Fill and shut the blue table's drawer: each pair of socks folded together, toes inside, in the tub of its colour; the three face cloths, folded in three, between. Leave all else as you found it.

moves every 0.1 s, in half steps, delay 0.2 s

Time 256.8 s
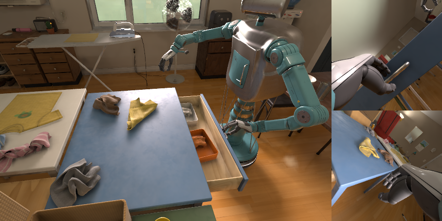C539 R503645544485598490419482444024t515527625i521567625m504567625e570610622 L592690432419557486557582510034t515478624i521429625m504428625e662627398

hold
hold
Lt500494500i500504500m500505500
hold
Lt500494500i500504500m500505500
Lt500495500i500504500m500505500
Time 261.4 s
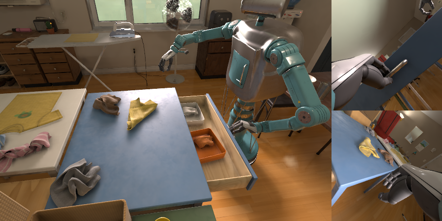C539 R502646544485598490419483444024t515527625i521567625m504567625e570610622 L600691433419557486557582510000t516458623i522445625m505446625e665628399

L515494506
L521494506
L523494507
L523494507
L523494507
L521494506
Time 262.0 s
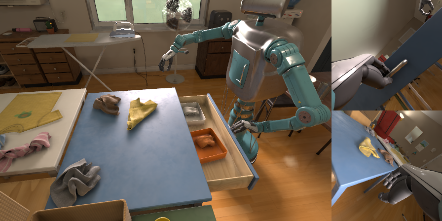C539 R502646544485598490419483444024t515527625i521567625m504567625e570610622 L602691433419557486557582510000t516458623i522445625m505446625e666628399

L517494507t504477489i498518492
hold
hold
hold
L514492508t504476489i491517492m500505497
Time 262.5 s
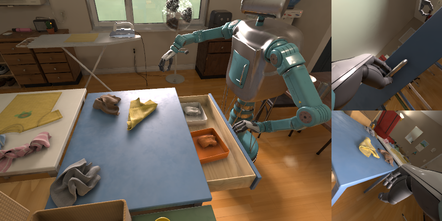C539 R502646543485598490419483444024t515527625i521567625m504567625e570610622 L605692434419557485556582510000t516458623i528447624m505448625e667628400

L520494508
L523492507
L523492507i499516492m500506497
L522492505
L522492505i503515493
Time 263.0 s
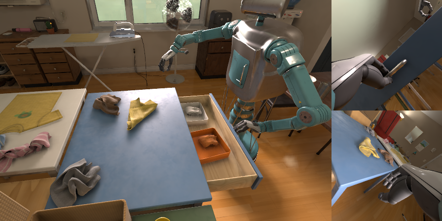C539 R502646544485598490419483444024t515527625i521567625m504567625e570610622 L606692434419558486557582510000t515458623i519446624m505448625e668628400

hold
hold
Li497516492
hold
L510492506
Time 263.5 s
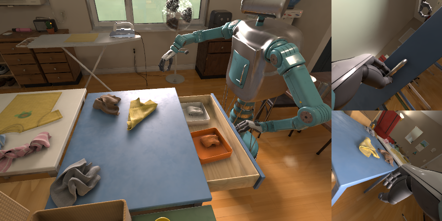C539 R502646543485598490419483444024t515527625i521567625m504567625e570610622 L609692434419558486557582510000t517457623i524447624m504448625e668628400

L516492504i503515493
L519492506
L521492506
L523492507
L523490507
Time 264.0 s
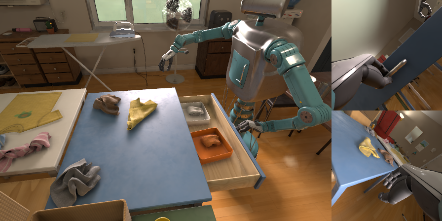C539 R502646544485598490419483444024t515527625i521567625m504567625e570610622 L609692435419558486557582510000t515457623i519446624m504448625e669628400

L522490509
L517492507
hold
Lt503478489i500516492
hold
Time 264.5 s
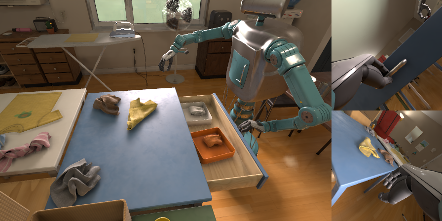C539 R502646543485598490419483444024t515527625i521567625m504567625e570610622 L612692435419558486557582510000t516457623i519446624m504448625e670628401

L510490506
L515490506
L519492506
L523492507
L523492507
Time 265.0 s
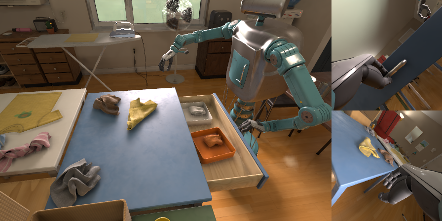C539 R502646544485598490419483444024t515527625i521567625m504567625e570610622 L613692435420558486557582509000t514457623i517446624m504448624e670628401

L523490507
L521490506
L517492505
L513492505
hold
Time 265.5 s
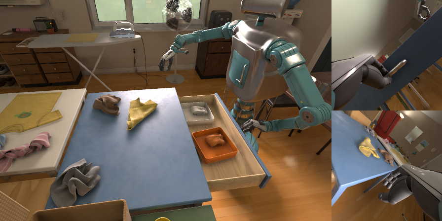C539 R502646543485598490419483444024t515527625i521567625m504567625e570610622 L616692436420558486557582510000t514457623i517446624m504448624e671628401

hold
L517490507
L523490507
L527492509
L525492508
L521492506t504477489i503515494m500506496
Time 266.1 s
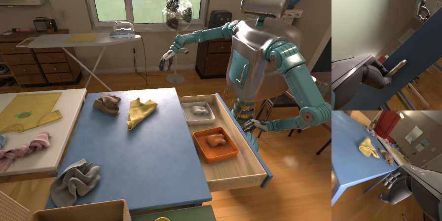C539 R502646543485598490419483444024t515527625i521567625m504567625e570610622 L618692436420558486557582510000t514457623i517446624m504448624e672628401

hold
hold
L519490508
hold
hold
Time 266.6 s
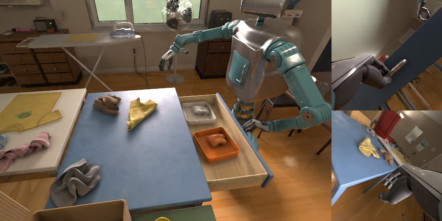C539 R502646543485598490419483444024t515527625i521567625m504567625e570610622 L619692436419557486557582510000t515456623i521445625m504447625e672628402

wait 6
L510490506t502486494i499510496m501505497
L504490506t500498499i500502499m500501499
L504492506t500501500i500499500m500499500
L505492504i500498500m500498500
Lt501500499i500498500m500498500
Lt501500499i500497500m500498499
Lt501506499i500492500m500492499
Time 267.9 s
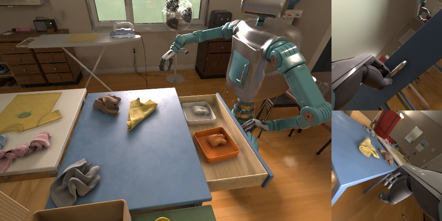C539 R503645544485598490419482444024t515527625i521567625m504567625e570610622 L619691437419557486557582510002t514461624i521443625m504444626e672628402

Lt501514500i500487500m500487499
Lt501518501m500485500
Lt500511501m500492500
Lt500504501m500497501
hold
